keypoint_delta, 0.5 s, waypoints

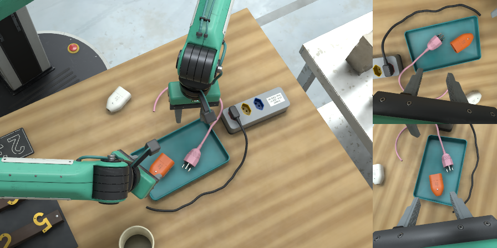R -33 1122 330, 30 88 38, 78 0 -62, 60. L 72 1109 459, -1 99 -15, -99 -3 -12, 48. Camera 1249, 5 93 37, 100 -6 0

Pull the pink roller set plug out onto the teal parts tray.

done
